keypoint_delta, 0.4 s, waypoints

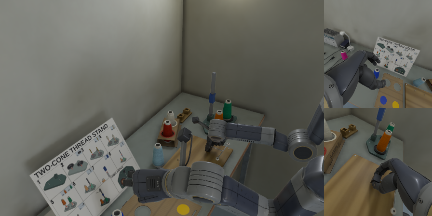R 204 826 991, -23 96 15, 53 0 85, 18, tips 16 31 124, 23 64 125, 6 63 126, -10 40 62, -21 39 56. L -47 544 527, -5 71 70, 100 0 8, 57, tips 15 -10 124, 24 -83 126, 6 -83 125, -10 -40 66, -22 -39 59. Base. Camera 865, -1 53 85, 100 2 0

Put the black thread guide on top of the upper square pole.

R500469500507500512491500487t502524491i499488496m500488495r500501496l500500497 L500500500505500500496500499t500500500i500500500m500500500r500500500l500500500 B500500500
